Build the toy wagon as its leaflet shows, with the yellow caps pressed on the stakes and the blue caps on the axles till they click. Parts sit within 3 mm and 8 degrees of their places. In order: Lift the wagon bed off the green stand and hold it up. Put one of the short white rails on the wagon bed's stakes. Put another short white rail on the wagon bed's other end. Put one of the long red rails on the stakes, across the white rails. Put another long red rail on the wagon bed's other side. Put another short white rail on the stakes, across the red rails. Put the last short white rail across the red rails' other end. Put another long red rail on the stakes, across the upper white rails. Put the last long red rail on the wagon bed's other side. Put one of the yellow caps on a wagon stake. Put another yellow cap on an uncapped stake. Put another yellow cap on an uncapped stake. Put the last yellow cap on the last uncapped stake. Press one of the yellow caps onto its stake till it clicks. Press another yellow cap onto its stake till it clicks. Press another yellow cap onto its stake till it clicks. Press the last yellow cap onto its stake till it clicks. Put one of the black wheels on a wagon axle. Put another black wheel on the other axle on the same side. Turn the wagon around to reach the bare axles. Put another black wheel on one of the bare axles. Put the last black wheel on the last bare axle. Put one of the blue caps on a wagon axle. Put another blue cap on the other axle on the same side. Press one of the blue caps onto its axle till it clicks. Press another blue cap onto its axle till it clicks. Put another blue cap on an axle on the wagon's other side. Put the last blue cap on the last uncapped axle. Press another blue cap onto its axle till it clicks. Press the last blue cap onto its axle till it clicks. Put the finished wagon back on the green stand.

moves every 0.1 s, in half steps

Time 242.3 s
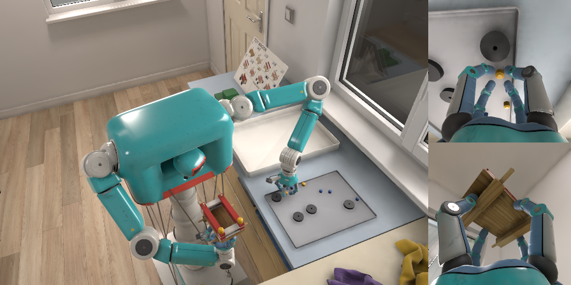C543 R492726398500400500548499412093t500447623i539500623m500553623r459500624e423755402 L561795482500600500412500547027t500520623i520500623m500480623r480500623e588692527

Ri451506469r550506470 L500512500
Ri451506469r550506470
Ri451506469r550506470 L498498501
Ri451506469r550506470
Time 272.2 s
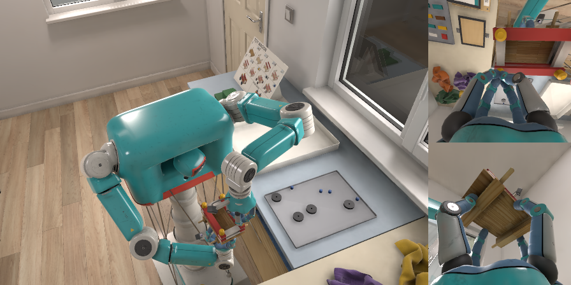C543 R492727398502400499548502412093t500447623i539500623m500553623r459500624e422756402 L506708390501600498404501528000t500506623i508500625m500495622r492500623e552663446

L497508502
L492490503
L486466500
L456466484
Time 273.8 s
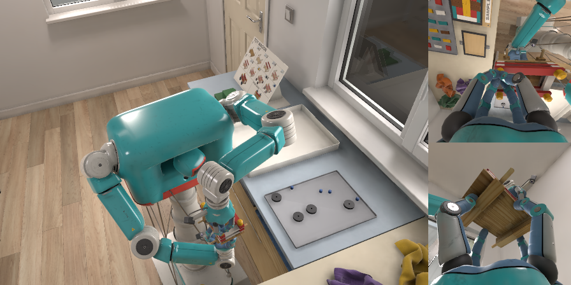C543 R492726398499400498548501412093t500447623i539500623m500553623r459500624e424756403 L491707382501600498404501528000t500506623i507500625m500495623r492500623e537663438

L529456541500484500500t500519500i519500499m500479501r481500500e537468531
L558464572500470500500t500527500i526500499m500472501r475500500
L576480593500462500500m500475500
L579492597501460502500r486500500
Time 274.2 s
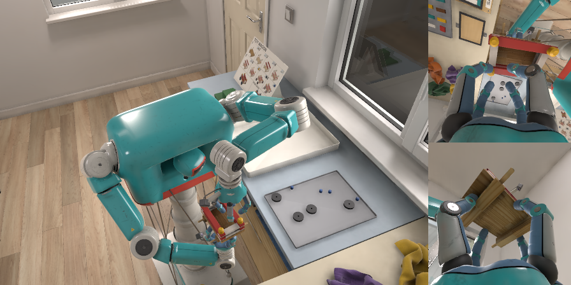C543 R492725398500400500548500412093t500447623i539500623m500553623r459500624e423755402 L502700395501600498400502510043t500529624i527500624m500473624r472500623e551657448

L579498597501458502500
L580502598501456502500m500497500
L584514593501454502500i501500499e577500598
L583532582500452500500e567508597
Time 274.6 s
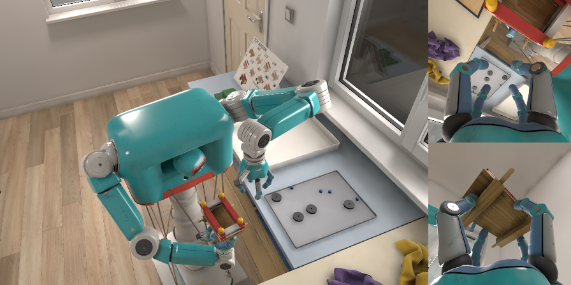C543 R492726398500400501548499412093t500447623i539500623m500553623r459500624e423755402 L519702415501600498403500477054t500534623i534500624m500466623r466500623e570656467

L582556566502450499500e558522587
L579574551503450501500e550534575
L579584539501454502500e542538566
L575590534500456500500
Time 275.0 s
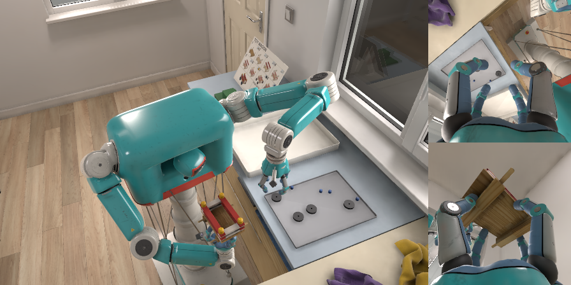C543 R492726398500400500548499412093t500447623i539500623m500553623r459500624e423755402 L537717427501600500418500443054t500534623i534500623m500466623r466500623e581662485

L570594533500458500500
L567596532500458500500
L565600536500460500500
L562600538500464500500
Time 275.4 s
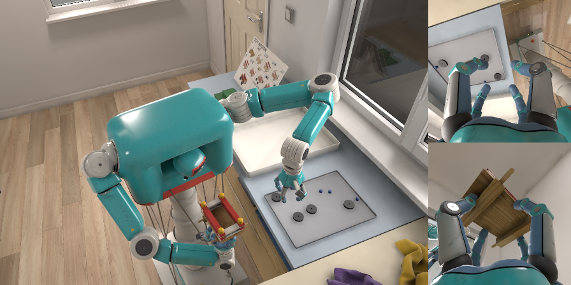C543 R492726398500400500548499412093t500447623i539500623m500553623r459500624e423755402 L552739434500600500439500421054t500534623i534500623m500466623r466500623e587672496

L554602541500466500500
L548602543500466500500e510534537
L541604547500466500500e507532529
L536604551499468498500
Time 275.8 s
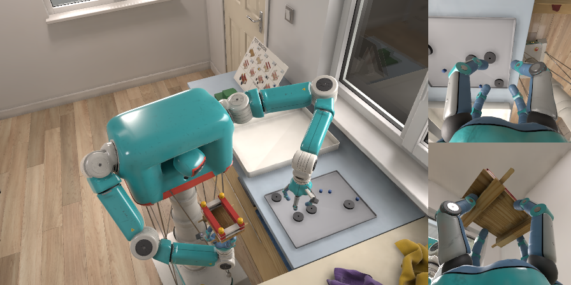C543 R492726398500400500548500412093t500447623i539500623m500553623r459500624e423755402 L563762443500600501462500408054t500534623i534500623m500466623r466500623e589680504

L530606545499472498500
L523604538500478500500
L512582521500488500500
L504556509
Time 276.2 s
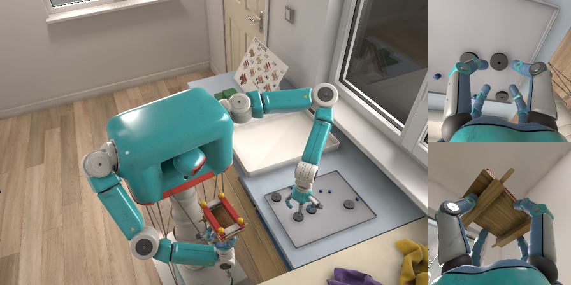C543 R492726398500400500548500412093t500447623i539500623m500553623r459500624e423755402 L568784451500600501477501403055t500534623i534500623m500466623r466500623e591689506

L501528504
hold
hold
L500496500
L500500500
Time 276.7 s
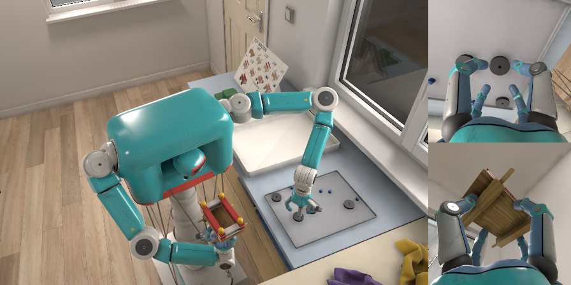C543 R492726398500400500548499412093t500447623i539500623m500553623r459500624e423755402 L568788451500600500478500403055t500534623i534500623m500466623r466500623e591692505

L502514499
L501530497
L499532498498500501500e500518486
L498524501e499510488
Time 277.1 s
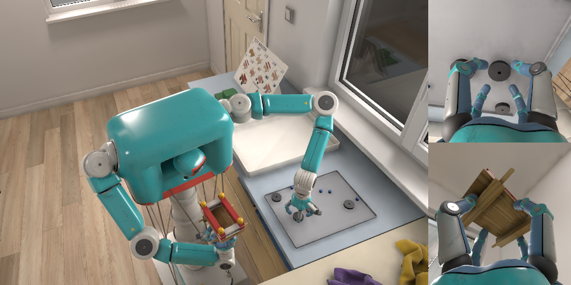C543 R492726398500400500548500412093t500447623i539500623m500553623r459500624e423755402 L568793450500600500478500403055t500534623i534500623m500466623r466500623e591695503

L500518500
L498518501
L499510503
hold
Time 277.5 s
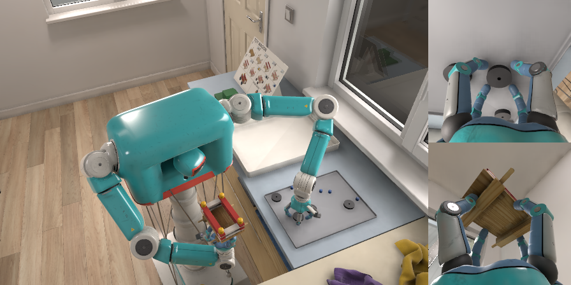C543 R492726398500400500548499412093t500447623i539500623m500553623r459500624e423755402 L568797450500600500478500403054t500534623i534500623m500466623r466500623e591697502

hold
hold
Lt500494500i496500500m500505500r505500500
hold
Lt500494500i496500500m500505500r505500500
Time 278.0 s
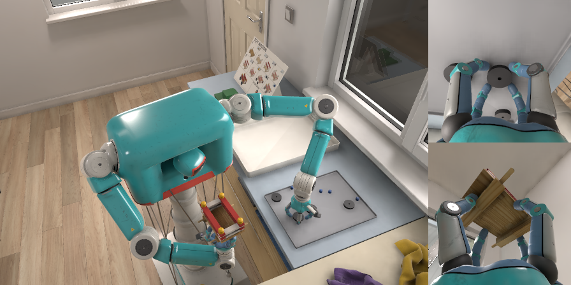C543 R492726398500400500548499412093t500447623i539500623m500553623r459500624e423755402 L568797451500600500478500403046t500529623i531500623m500469623r469500623e591697502

Lt500496500i496500500m500505500r505500500
Li496500500m500504500r504500500
Li499500500m500502500r501500500
Lt500493497i493500498m500509497r508500497
Lt500488495i486500495m500516494r515500494
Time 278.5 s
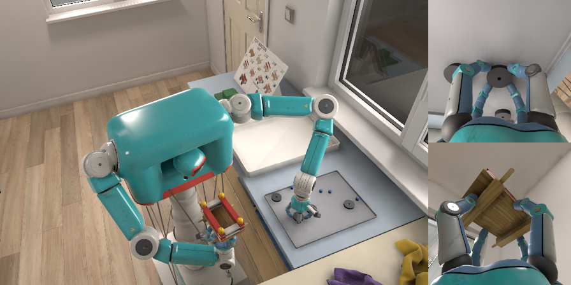C543 R492726398500400500548499412093t500447623i539500623m500553623r459500624e423755402 L568797451500600500478500403041t500526623i528500623m500472623r473500623e591697502

L500484500t500486494i483500493m500519492r518500493
L497458499i483500493m500519492r517500493
L491432489496502505500
L475414473489504512500
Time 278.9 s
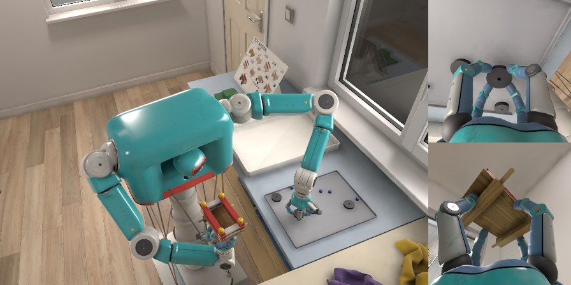C543 R492726398500400500548499412093t500447623i539500623m500553623r459500624e423755402 L568789449498600499477498403038t500525623i526500622m500473622r474500622e591692504

L459412453479506523500
L445426436470510534500
L437436424464514540500
L434438422462514544500
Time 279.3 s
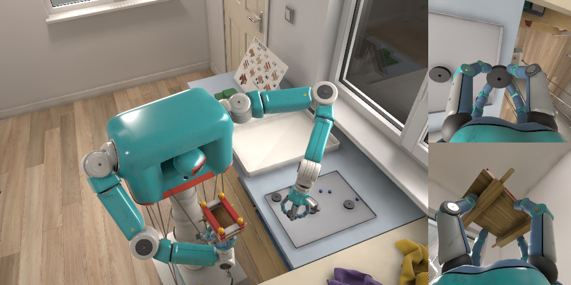C543 R492726398500400500548499412093t500447623i539500623m500553623r459500624e423755402 L556773436475595480473473407038t500525623i526500622m500473622r474500622e591688507

L433434424461514545500
L435428428461512545500
L438424436461512545500
L442422442461514545500
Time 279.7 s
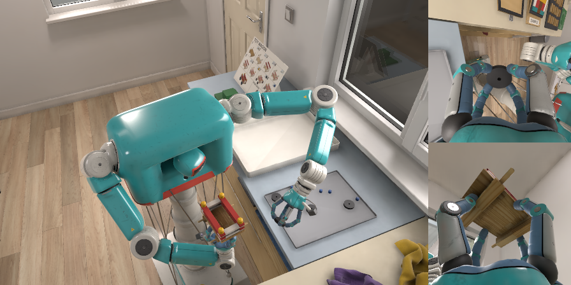C543 R492726398500400500548499412093t500447623i539500623m500553623r459500624e423755402 L541757419444572459480440422038t500525623i526500622m500473622r474500622e591692506

L448420451461514545500
L455418458461514545500
L462418465461514545500
L468420471461514545500
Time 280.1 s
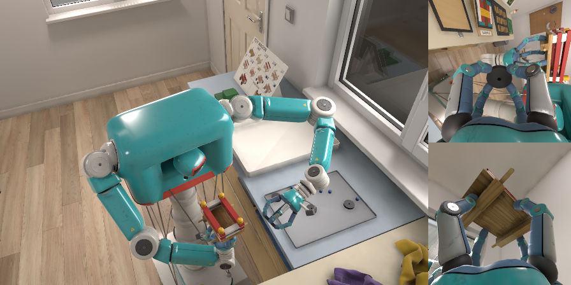C543 R492726398500400500548499412093t500447623i539500623m500553623r459500624e423755402 L531739409420535451498417445038t500525623i526500622m500473622r474500622e590706505

L466428474463512542500
L455440472468510535500e482568466
L447458471478508524500
L447476471
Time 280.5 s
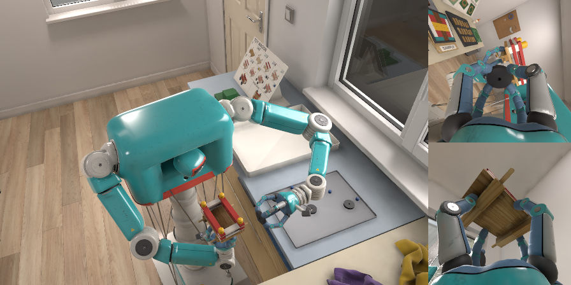C543 R492726398500400500548500412093t500447623i539500623m500553623r459500624e423756402 L522726403412502453517408465038t500525623i526500622m500473622r474500622e587720499

L461490481498500504500
L479496494
hold
hold
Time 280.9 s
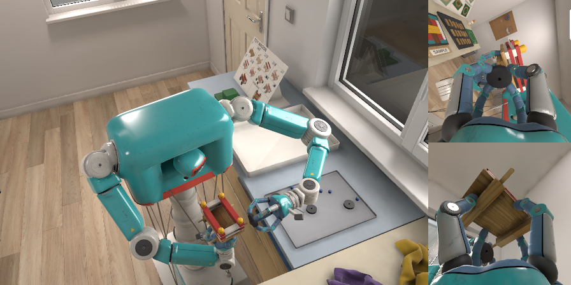C543 R492726398500400500548499412093t500447623i539500623m500553623r459500624e423756402 L517725400412500453519408466038t500525623i526500622m500473622r474500622e586722495

hold
L493494497
L488492493500498500500
L484492491
